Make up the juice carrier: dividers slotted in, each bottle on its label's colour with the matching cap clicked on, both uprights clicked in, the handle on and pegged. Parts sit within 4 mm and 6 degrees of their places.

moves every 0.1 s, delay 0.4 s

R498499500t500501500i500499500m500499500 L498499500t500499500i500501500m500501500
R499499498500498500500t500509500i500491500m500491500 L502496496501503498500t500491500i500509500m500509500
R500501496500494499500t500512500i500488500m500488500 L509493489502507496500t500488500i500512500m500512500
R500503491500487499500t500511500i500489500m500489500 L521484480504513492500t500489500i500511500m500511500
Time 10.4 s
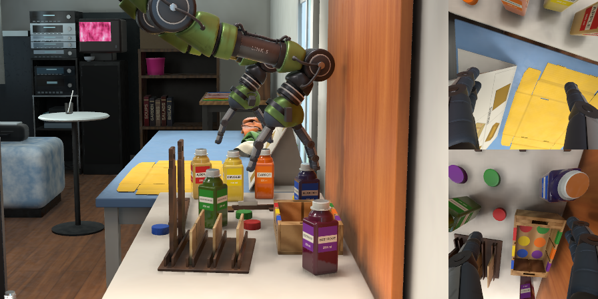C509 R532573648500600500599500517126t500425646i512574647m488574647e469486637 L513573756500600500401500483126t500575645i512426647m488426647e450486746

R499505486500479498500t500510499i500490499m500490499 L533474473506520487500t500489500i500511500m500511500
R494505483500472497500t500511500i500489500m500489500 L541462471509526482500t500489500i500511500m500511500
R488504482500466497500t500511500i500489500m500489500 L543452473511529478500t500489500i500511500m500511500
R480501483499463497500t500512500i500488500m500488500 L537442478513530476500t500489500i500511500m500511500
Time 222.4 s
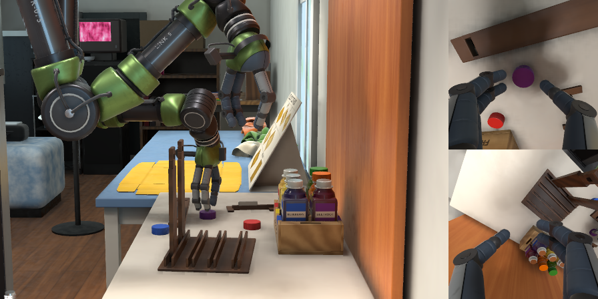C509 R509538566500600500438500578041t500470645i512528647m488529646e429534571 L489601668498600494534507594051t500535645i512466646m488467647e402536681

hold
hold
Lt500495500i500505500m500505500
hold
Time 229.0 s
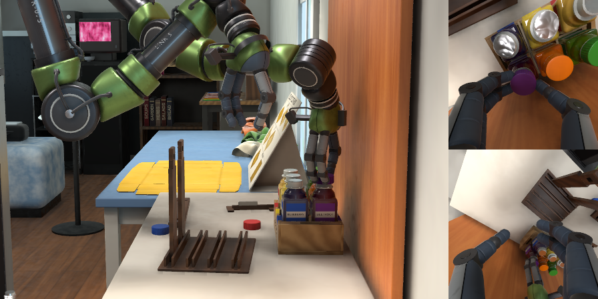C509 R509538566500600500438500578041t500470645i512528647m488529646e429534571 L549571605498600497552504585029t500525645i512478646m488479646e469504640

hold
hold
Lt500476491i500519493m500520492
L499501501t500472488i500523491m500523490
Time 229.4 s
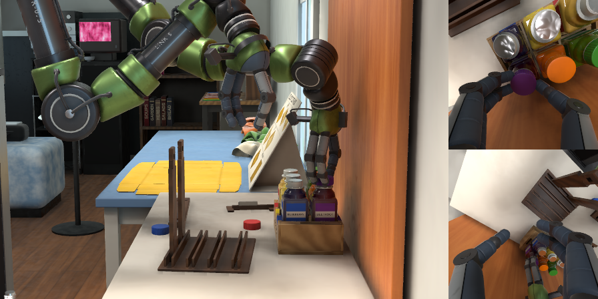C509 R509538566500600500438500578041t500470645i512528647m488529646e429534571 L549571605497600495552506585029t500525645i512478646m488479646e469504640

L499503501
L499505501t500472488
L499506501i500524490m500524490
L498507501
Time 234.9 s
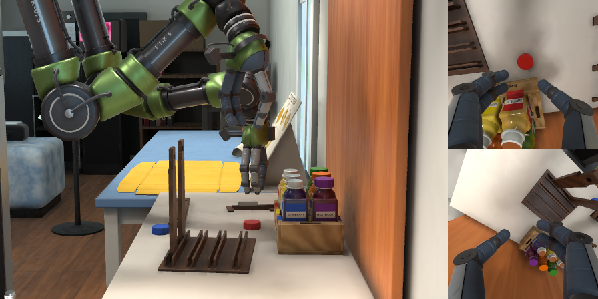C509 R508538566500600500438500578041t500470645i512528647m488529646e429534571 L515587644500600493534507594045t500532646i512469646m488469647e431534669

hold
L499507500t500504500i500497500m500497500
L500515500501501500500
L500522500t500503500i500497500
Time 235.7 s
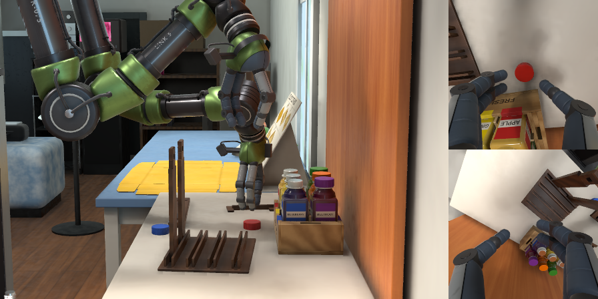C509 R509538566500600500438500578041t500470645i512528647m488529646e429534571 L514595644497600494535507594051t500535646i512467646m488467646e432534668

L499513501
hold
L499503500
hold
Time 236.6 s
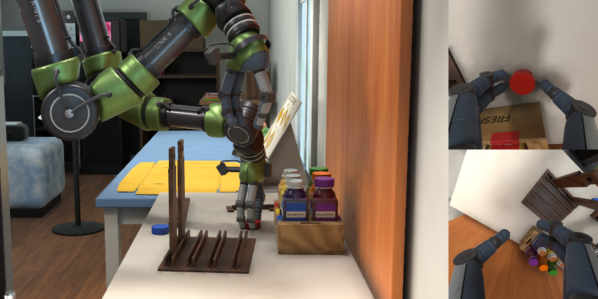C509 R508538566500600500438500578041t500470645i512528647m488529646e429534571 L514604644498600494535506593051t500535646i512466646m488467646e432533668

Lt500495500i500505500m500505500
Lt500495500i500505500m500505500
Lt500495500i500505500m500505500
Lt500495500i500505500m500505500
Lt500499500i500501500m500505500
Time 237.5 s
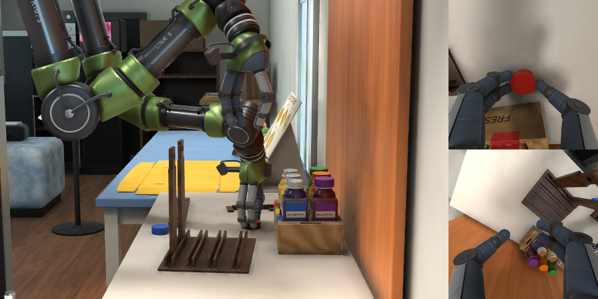C509 R509538566500600500438500578041t500470645i512528647m488529646e429534571 L514604644498600494535506593033t500527646i512476647m488477647e432533668

L499490501500501500500i500517495
L499478500499503500500m500517495
L500459500499507500500
L502443498499511501500
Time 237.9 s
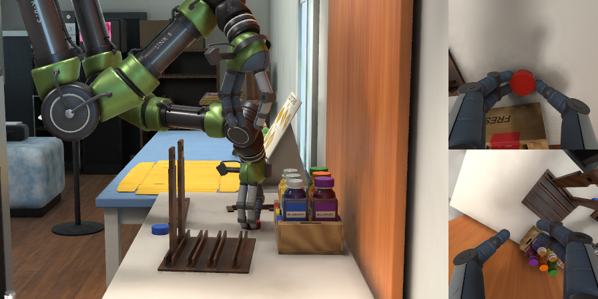C509 R509538566500600500438500578041t500470645i512528647m488529646e429534571 L514604644498600494535506593030t500524644i512477646m488478646e432533668

L507430495499511501500
L514425491500509501500
L524426485502506500500
L533432481504504498500
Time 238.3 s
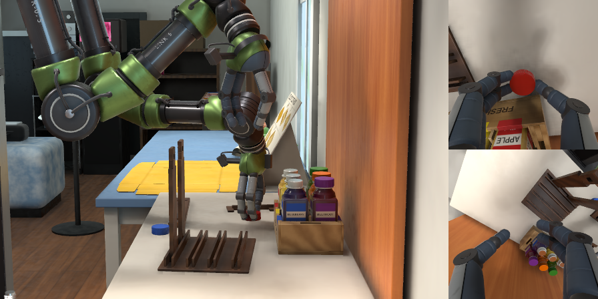C509 R509538566500600500438500578041t500470645i512528647m488529646e429534571 L515595644497600493540507591030t500524644i512477646m488478646e431534669

L540445478507503496500
L542459477510504494500
L534478481513504492500
L524492487514505492500
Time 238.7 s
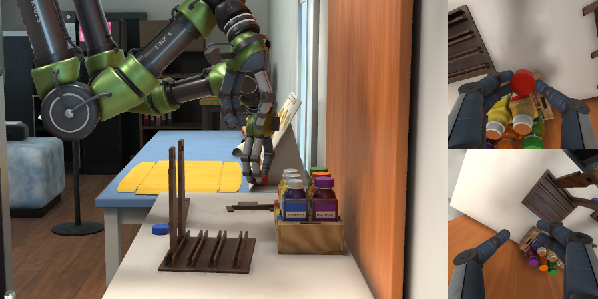C509 R508538566500600500438500578041t500470645i512528647m488529646e429534571 L521572640497600495548506588030t500524644i512477646m488478646e438531665

L513504493510504493500
L506510497
L502509499503501497500
hold
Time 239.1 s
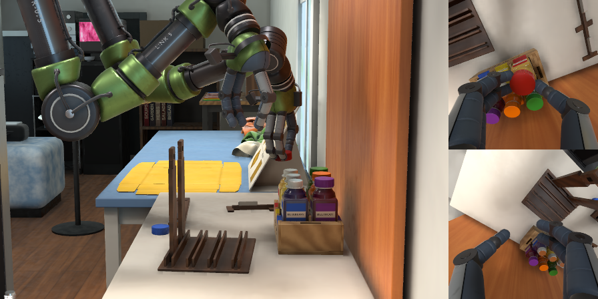C509 R509538566500600500438500578041t500470645i512528647m488529646e429534571 L532563634503600507551493586030t500524644i512477646m488478646e448526657

hold
hold
L499500501
L499500501
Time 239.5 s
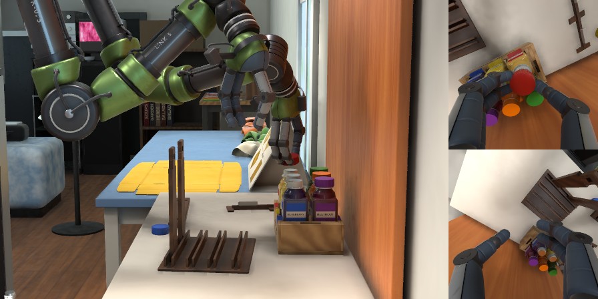C509 R508538566500600500438500578041t500470645i512528647m488529646e429534571 L534566634508599512553486584030t500524644i512477646m488478646e447526656

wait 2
L499501501
L498503500
L497505500499500500500
L497506500
L498506501
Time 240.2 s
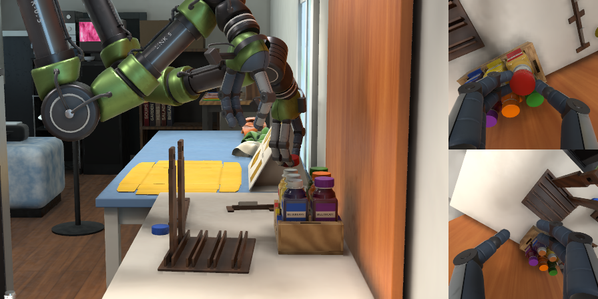C509 R509538566500600500438500578041t500470645i512528647m488529646e429534571 L534566634508599512552485584030t500524644i512477646m488478646e447526656

L499506501
L499506501
L500504502
L501502503
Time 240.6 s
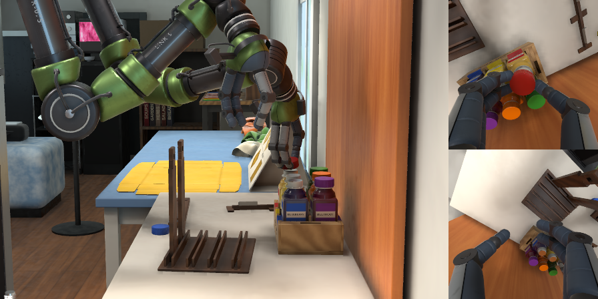C509 R509538566500600500438500578041t500470645i512528647m488529646e429534571 L534568633508599512553486584030t500524644i512477646m488478646e447526656

L502500504
L502500504t500481494i500518494m500517494
L500500504499500501500
L499500504497500502500
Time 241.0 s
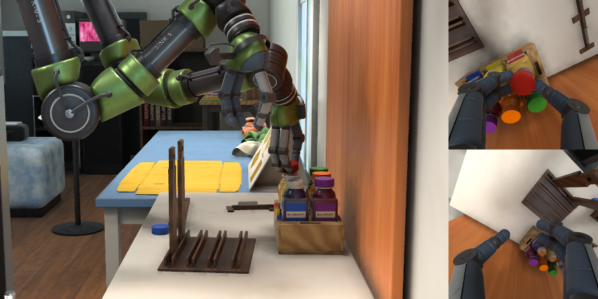C509 R509538566500600500438500578041t500470645i512528647m488529646e429534571 L534569634508599512552486584030t500524644i512477646m488478646e447526657

L499500503495500503500
L500500502494500503500
L501500501493500504500
L502500501493500505500
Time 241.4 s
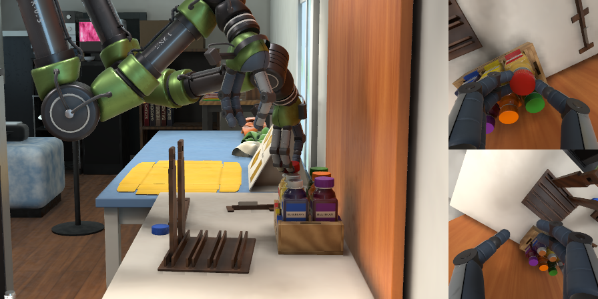C509 R509538566500600500438500578041t500470645i512528647m488529646e429534571 L535570635507599511553487584030t500524645i512477646m488478646e447526657

L501501501492500505500
L499502501492500505500
L499503501492500504500
L499503501494500503500
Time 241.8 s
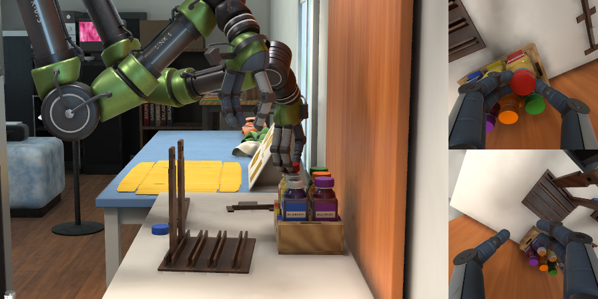C509 R509538566500600500438500578041t500470645i512528647m488529646e429534571 L535570635503600504553495585030t500524645i512477646m488478646e448526658

L499503501496500502500
hold
hold
hold
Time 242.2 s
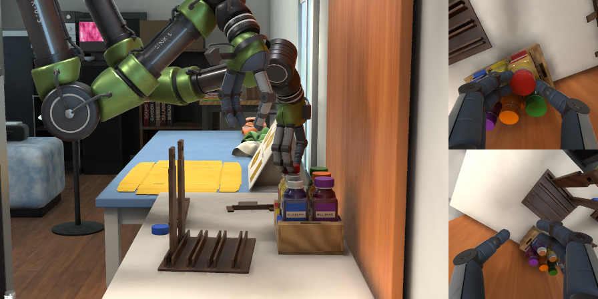C509 R509538566500600500438500578041t500470645i512528647m488529646e429534571 L535571635498600496553505585030t500524645i512477646m488478646e449526660

Lt500480493m500518493
L499500500t500472488i500524490m500524490
L499503500t500471488i500525490
L499505500
L498506501
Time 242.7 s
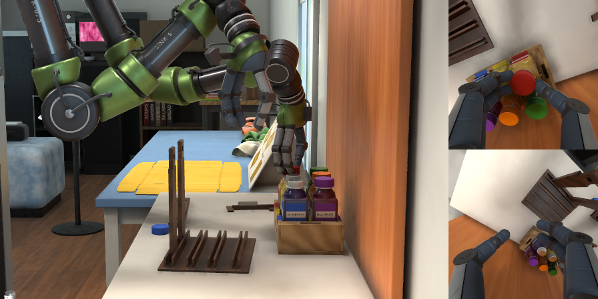C509 R509538566500600500438500578041t500470645i512528647m488529646e429534571 L535571635497600494553507585030t500524645i512477646m488478646e450526660

L498507501
L498509501
L498510501
L498512501
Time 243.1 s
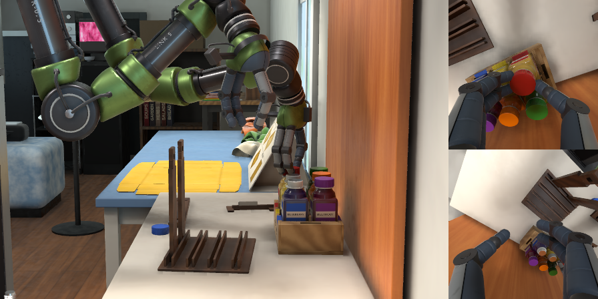C509 R509538566500600500438500578041t500470645i512528647m488529646e429534571 L535572635497600494553507585029t500524645i512478646m488478646e450526660

L498514501
L498515501t500470486i500523491m500523491
L500500500500500500500
L499500500500500501500
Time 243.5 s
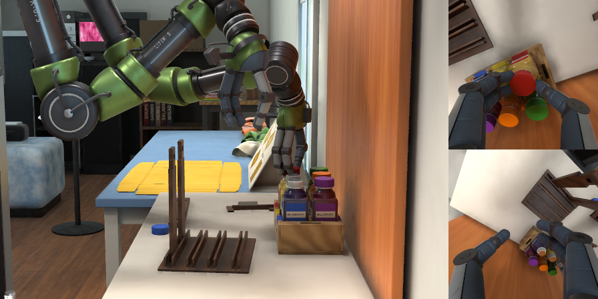C509 R508538566500600500438500578041t500470645i512528647m488529646e429534571 L535572635498600494553506585029t500524644i512478646m488479646e450526660

L499500500
hold
hold
hold
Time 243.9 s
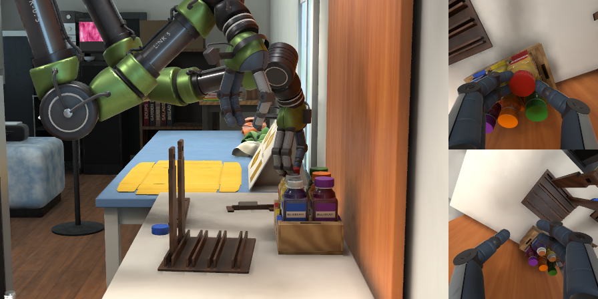C509 R508538566500600500438500578041t500470645i512528647m488529646e429534571 L535573635498600494553506585029t500523644i512477646m488478646e450526660

L497499500
L498497500
L498496500500501501500
hold
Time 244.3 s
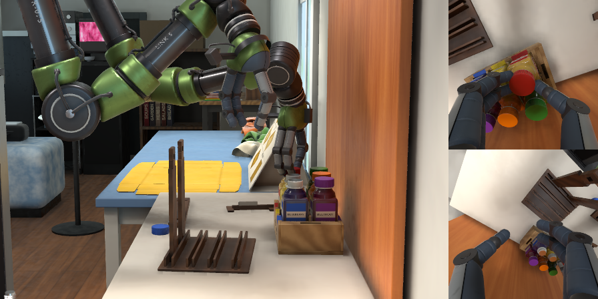C509 R509538566500600500438500578041t500470645i512528647m488529646e429534571 L535573635497600494553507585029t500523644i512477646m488478646e450526660

hold
hold
hold
L499498501
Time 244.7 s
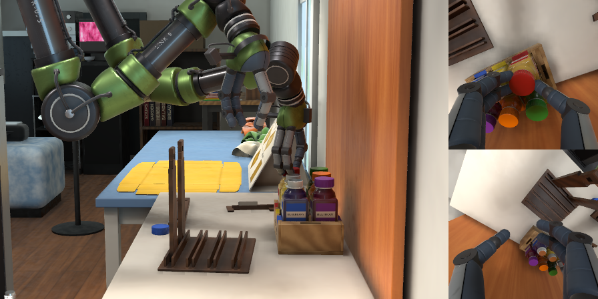C509 R509538566500600500438500578041t500470645i512528647m488529646e429534571 L535572635496600494553507584029t500523644i512477646m488478646e450526660

hold
hold
Lt500485495i500513496m500513496
L499499500t500500499i500501500m500501500
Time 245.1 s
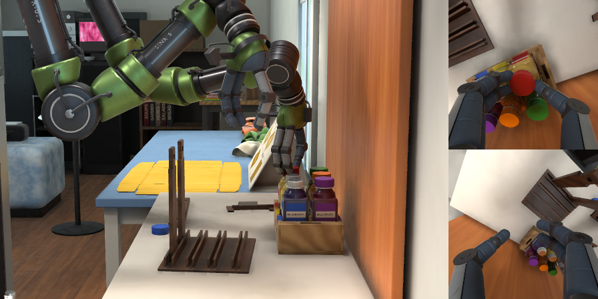C509 R509538566500600500438500578041t500470645i512528647m488529646e429534571 L535572635496600494554507584029t500523644i512477646m488478646e450526660

Lt500501500i500499500m500499500
Lt500502500i500497500m500497500
L499499501t500502500i500496500m500496500
Lt500504500i500495500m500494500
Lt500506501
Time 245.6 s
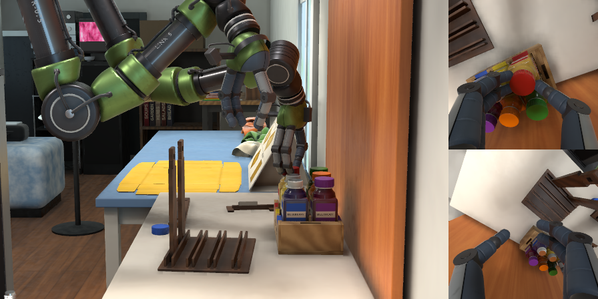C509 R509538566500600500438500578041t500470645i512528647m488529646e429534571 L535572635496600494554507584033t500526644i512476646m488476646e450526660

Lt500506501i500497500
L499494500t500502501
L499484500
L500476502502499498500
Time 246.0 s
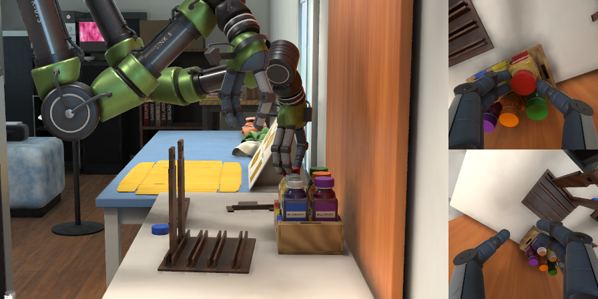C509 R509538566500600500438500578041t500470645i512528647m488529646e429534571 L535572635496600494554507584042t500530644i512471646m488471646e450526660

L501475507506499497500
L504477521508496496500
L510479540507491496500
L514484560503488497500
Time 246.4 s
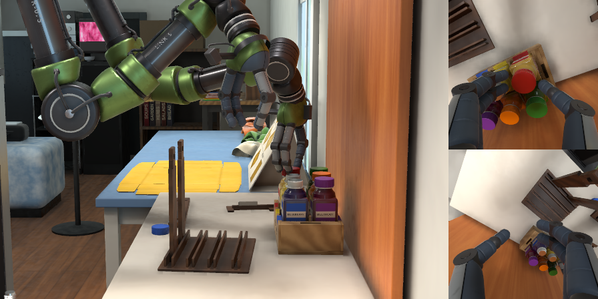C509 R509538566500600500438500578041t500470645i512528647m488529646e429534571 L535569635496600494554507584045t500532645i512470646m488470646e450525660

L517491576499488499500
L517501584496490500500
L515509588495491501500
L513518588494492502500
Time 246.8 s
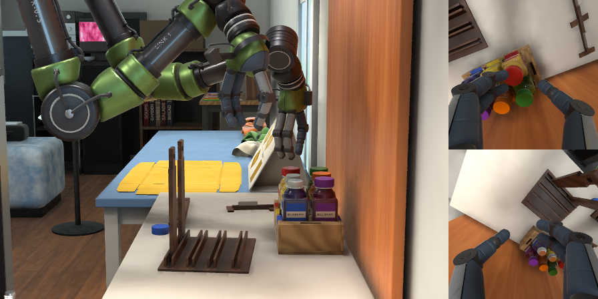C509 R508538566500600500438500578041t500470645i512528647m488529646e429534571 L538562644501600501548499588045t500532645i512470646m488470646e451525661

L511526587494493502500
L510534584495495502500
L509541580496496501500
L508547573
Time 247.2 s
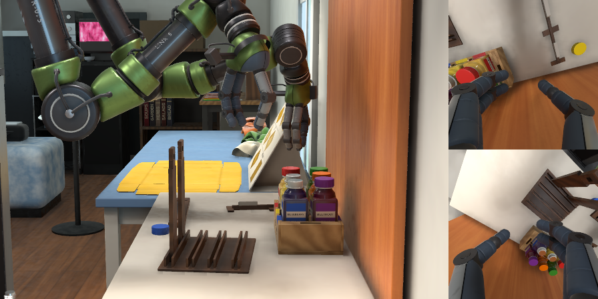C509 R509538566500600500438500578041t500470645i512528647m488529646e429534571 L543564670500600496538504592045t500532645i512470646m488470646e453526671

L507553565500499500500
L506551550502500500500
L504543534503501499500
L503529518
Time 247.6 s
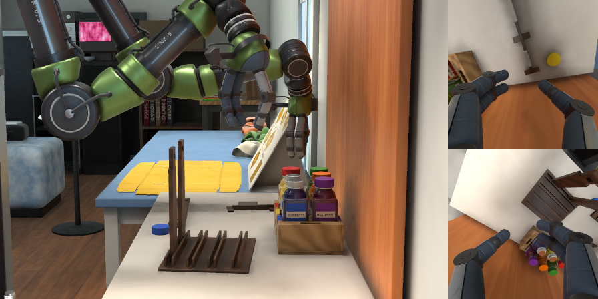C509 R509538566500600500438500578041t500470645i512528647m488529646e429534571 L546575695498600491533509594045t500532645i512470646m488470646e455525681

L500517508
hold
hold
hold
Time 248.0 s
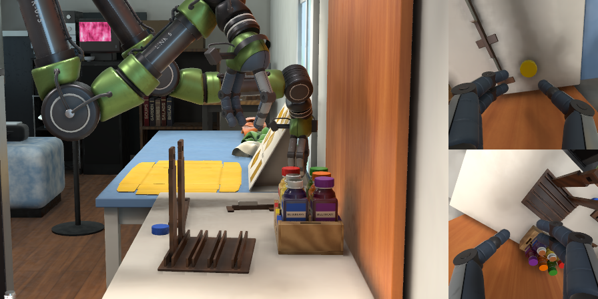C509 R509538566500600500438500578041t500470645i512528647m488529646e429534571 L548590709497600492534508594045t500532645i512470646m488470646e458523685

hold
hold
hold
L499499499
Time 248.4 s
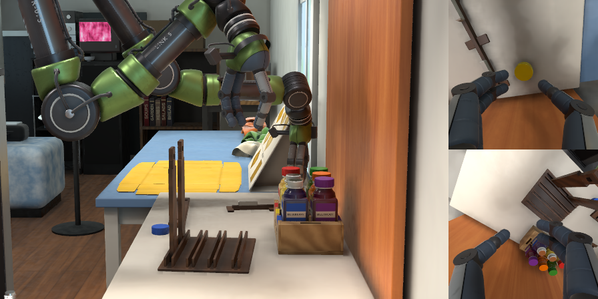C509 R509538566500600500438500578041t500470645i512528647m488529646e429534571 L548592709498600493534507594045t500532645i512470646m488470646e458523685

hold
L500499499
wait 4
L499506499t500503500i500496500m500496500
L499514499501501500500
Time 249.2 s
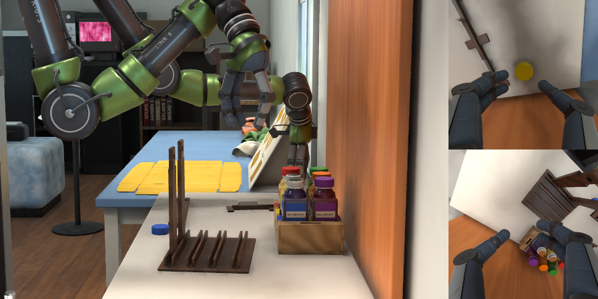C509 R509538566500600500438500578041t500470645i512528647m488529646e429534571 L549592709498600493534507594045t500532645i512470646m488470646e458523685

L499521499i500497500m500497500
L500523499
L499523500500500500500
L499522500
L499518500
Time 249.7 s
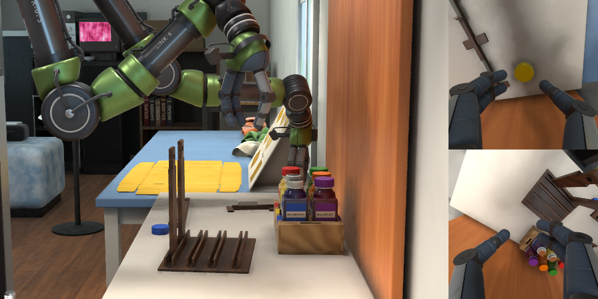C509 R509538566500600500438500578041t500470645i512528647m488529646e429534571 L549595709498600494535507594051t500534645i512466646m488466646e459523685

L498513500
hold
hold
hold
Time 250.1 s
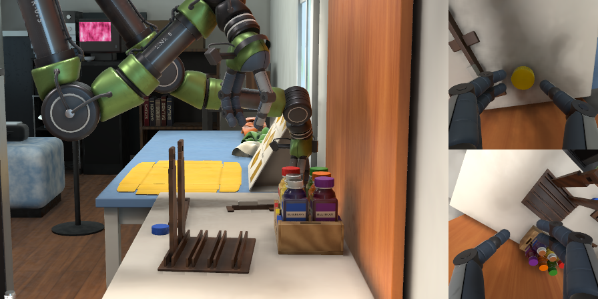C509 R509538566500600500438500578041t500470645i512528647m488529646e429534571 L549602709498600494535507594051t500535645i512466646m488466646e461521686

hold
Lt500495500i500505500m500505500
hold
hold
Lt500495500i500505500m500505500
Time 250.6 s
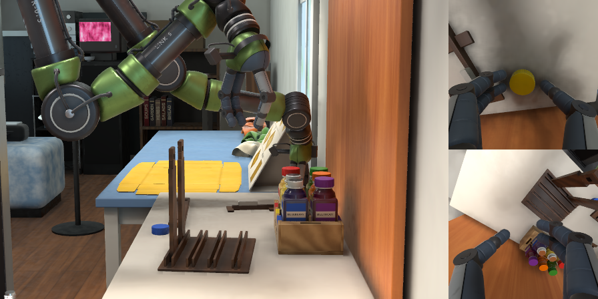C509 R509538566500600500438500578041t500470645i512528647m488529646e429534571 L549604709498600494535507594051t500535645i512466646m488466646e462521686

Lt500495500i500505500m500505500
Lt500495500m500505500
Lt500495500i500504500m500505500
Lt500501500i500505500m500505500
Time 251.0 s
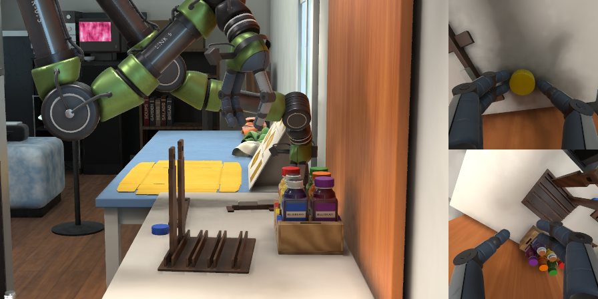C509 R509538566500600500438500578041t500470645i512528647m488529646e429534571 L549604709498600494535507594041t500530645i512471646m488471646e462521686

Lt500499500i500500501m500501500
Lt500492498i500505499m500505499
Lt500482494i500510496m500511496
Lt500477491i500516494m500516494
L499493499t500480492
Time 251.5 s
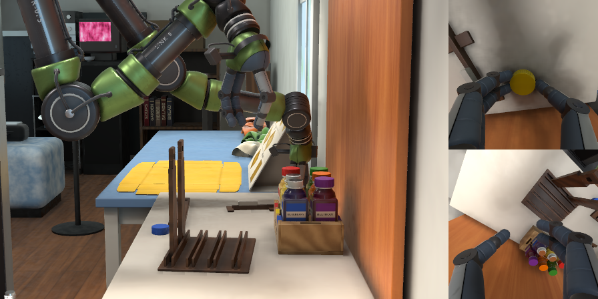C509 R509538566500600500438500578041t500470645i512528647m488529646e429534571 L549604709498600494535507594034t500527646i512476647m488476647e462521686

L499483497499500500500t500480493i500517495m500517495
L498469488497499500500
L497455474495499499500
L495447457496500499500
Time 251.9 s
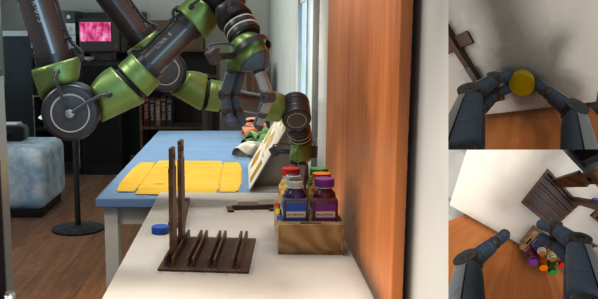C509 R509538566500600500438500578041t500470645i512528647m488529646e429534571 L549604709498600494535507594030t500523644i512476646m488476646e462521686

L494443443498502499500
L492445432500505499500
L491448425502507499500
L489453421504509498500
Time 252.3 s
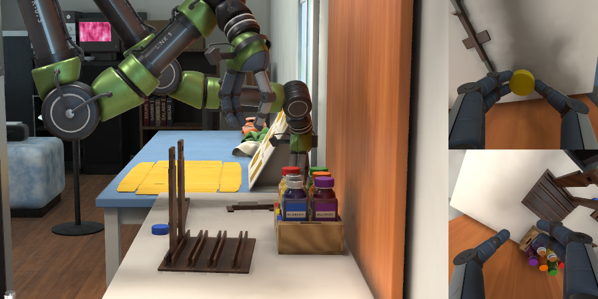C509 R509538566500600500438500578041t500470645i512528647m488529646e429534571 L548593703499600490534510594029t500523644i512476646m488476646e457524684

L487457419505511498500
L484461418505512498500
L483465416505513498500
L481470415504514498500
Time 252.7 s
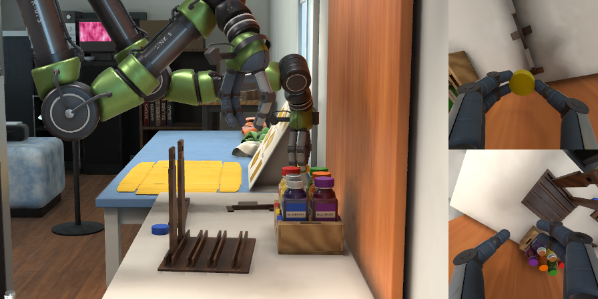C509 R509538566500600500438500578041t500470645i512528647m488529646e429534571 L546577682500600492540507591029t500523644i512476646m488476646e453526676

L479476414504515498500
L478483414503516497500
L478492414503516497500
L481500423505516496500
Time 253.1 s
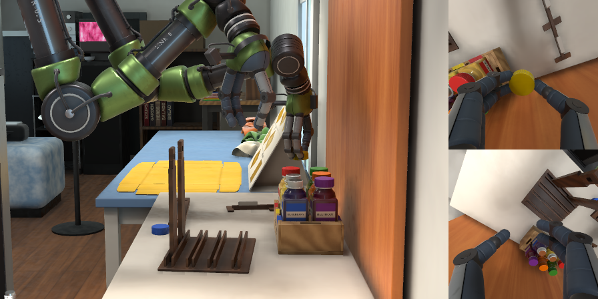C509 R509538566500600500438500578041t500470645i512528647m488529646e429534571 L542565656502600498552501586029t500523644i512476646m488476646e450527667

L485507438507514496500
L489511457508511495500
L494511476507507496500
L497509490505504497500
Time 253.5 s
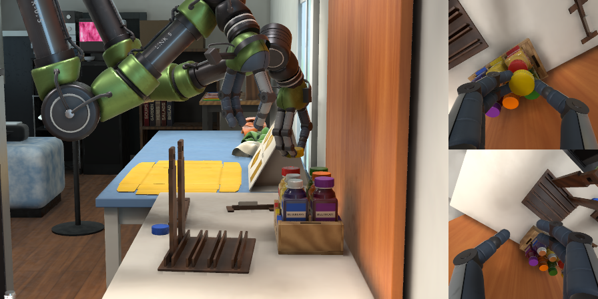C509 R509538566500600500438500578041t500470645i512528647m488529646e429534571 L536562630505600502565495576029t500523644i512476646m488476646e448526657

hold
hold
hold
hold
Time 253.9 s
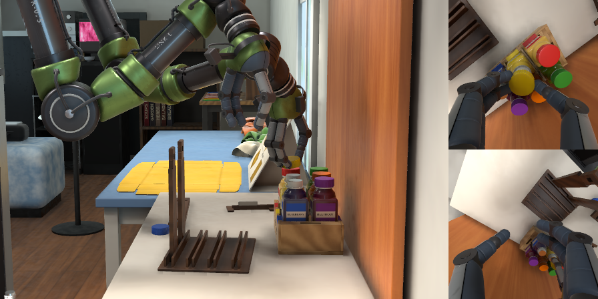C509 R509538566500600500438500578041t500470645i512528647m488529646e429534571 L534565619510599509572487568029t500523644i512476646m488476646e446525652

hold
hold
hold
L499499502
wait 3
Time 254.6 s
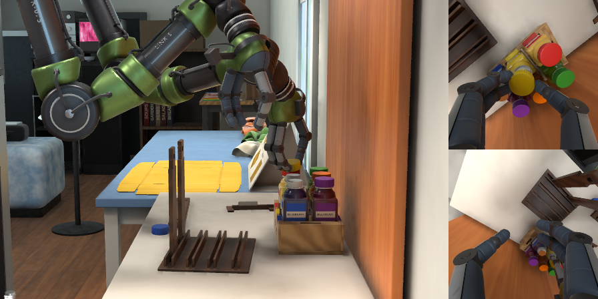C509 R509538566500600500438500578041t500470645i512528647m488529646e429534571 L534566619510599510572486568029t500523644i512476646m488476646e446525652

hold
L499501500
L499503500
L500505500
L500506501
L500506501
